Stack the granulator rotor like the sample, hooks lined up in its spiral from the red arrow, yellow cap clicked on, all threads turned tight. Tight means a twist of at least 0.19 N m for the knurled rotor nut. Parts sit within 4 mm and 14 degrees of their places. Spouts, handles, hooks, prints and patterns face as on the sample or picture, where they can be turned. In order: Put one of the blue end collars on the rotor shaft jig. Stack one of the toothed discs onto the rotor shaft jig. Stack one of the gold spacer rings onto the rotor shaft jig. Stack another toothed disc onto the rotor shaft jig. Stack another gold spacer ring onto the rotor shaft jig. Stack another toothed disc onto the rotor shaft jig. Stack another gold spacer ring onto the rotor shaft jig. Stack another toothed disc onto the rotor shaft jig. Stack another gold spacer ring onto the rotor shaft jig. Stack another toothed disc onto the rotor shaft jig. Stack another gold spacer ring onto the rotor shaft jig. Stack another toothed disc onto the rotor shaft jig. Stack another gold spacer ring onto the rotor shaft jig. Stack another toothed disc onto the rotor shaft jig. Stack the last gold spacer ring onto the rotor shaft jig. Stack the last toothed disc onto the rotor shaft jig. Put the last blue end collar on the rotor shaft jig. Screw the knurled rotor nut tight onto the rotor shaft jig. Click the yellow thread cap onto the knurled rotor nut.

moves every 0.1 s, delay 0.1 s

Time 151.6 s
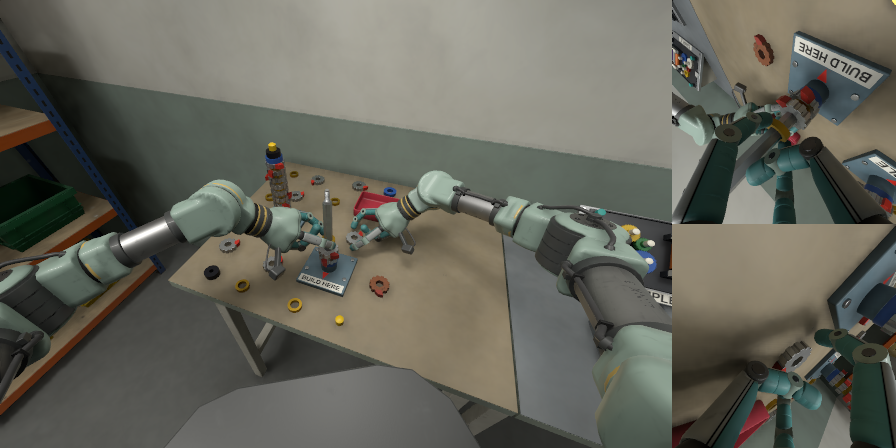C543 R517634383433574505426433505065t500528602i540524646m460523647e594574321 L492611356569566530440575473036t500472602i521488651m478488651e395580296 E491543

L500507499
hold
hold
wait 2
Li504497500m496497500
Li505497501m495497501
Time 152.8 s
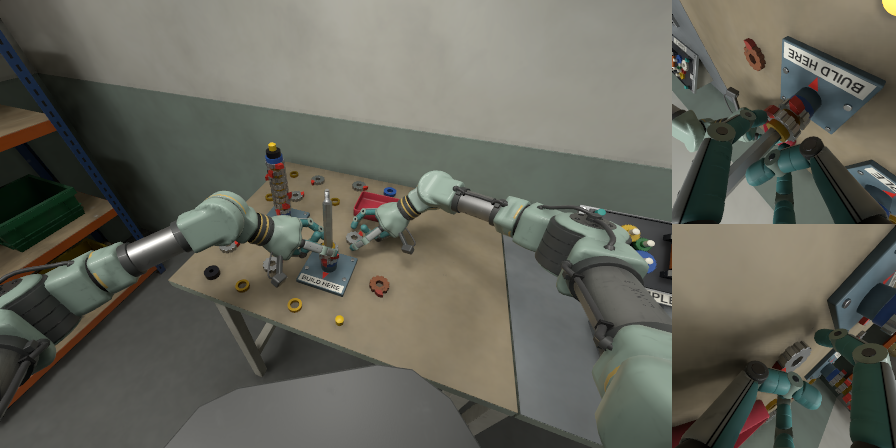C543 R517634383433574505426433505065t500528602i540524646m460523647e593575321 L492614356569566530439575473046t500472602i528484650m471484650e395582296 E491543

Li503498499m497498499
Li503498499m497498499
Li503498499m497498499
Li503498499m497498499
Li503498499m497498499
Li503498499m497498499
Ri492495500m509495500 Li503498499m497498499
Ri495497503m505497503 Li503498499m497498499
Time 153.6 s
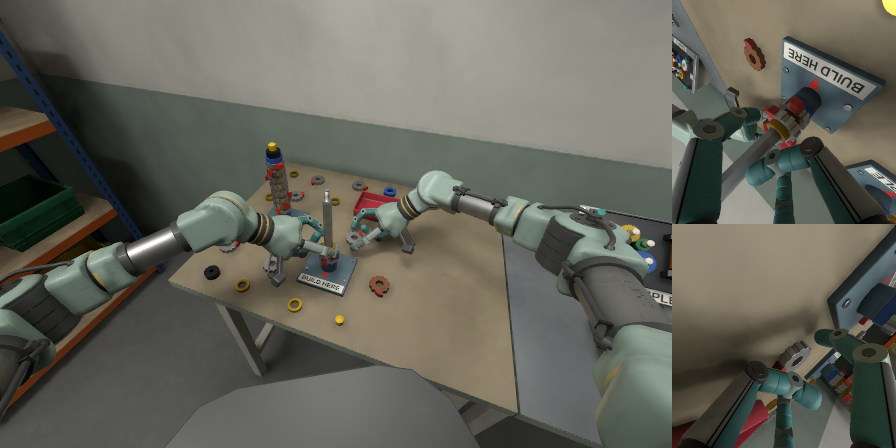C543 R517634383433574505426433505062t500528602i539523647m461522647e593575321 L492614356569566530439575473057t500472602i535480648m465480648e395582296 E491543

Ri495497502m505497502 Li504498499m496497499
Ri495497502m506497502 Li504497499m496497499
Ri493496501m507496501 Li504498499
Ri493495501m508496501 Li503498500m498499500
Ri492495500m509495500
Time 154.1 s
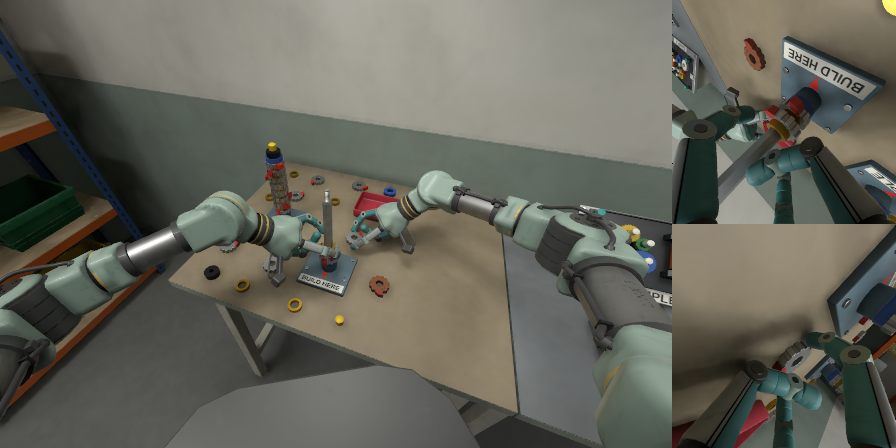C543 R517634383433574505426433505049t500528602i530517650m470517650e593575321 L492614356569566530440575473065t500472602i540477646m460477647e395582296 E491543

Ri491495499m510495499
R500499498i490495498m510495498
hold
Rm510496498
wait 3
R500496498 L496494497
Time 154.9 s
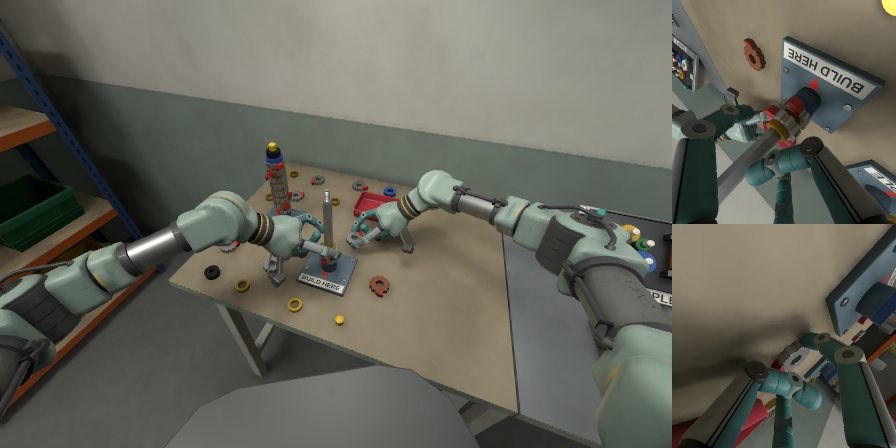C543 R517634383433574505426433505046t500528602i529515650m470516651e594574321 L492614356569566530440575473065t500472602i541476647m460477647e396582296 E491543

R500491498 L490489494
R500484498500501500500 L479480490
R498476497500503500500 L470472486
R496465493500507501500e512478499 L460466482
R494455489500510501500 L454463479500500501500
